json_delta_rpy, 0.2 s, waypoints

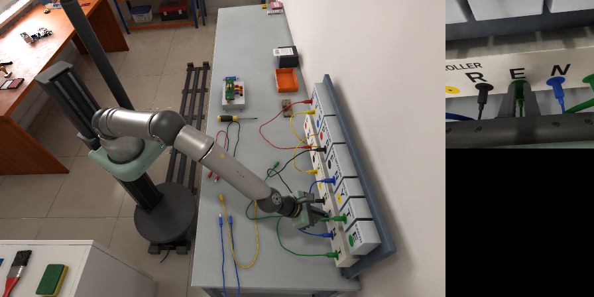R 853 122 901, 70 41 -58, 50 -86 0, 11. Base. Camera 809 -284 1710, -39 48 -79, 84 53 -10

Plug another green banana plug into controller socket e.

{"arm": {"position": {"x": 3.2, "y": 2.3, "z": -0.1}, "rotation": {"roll": 0.2, "pitch": -0.5, "yaw": 0.0}, "grip": 0.00}}
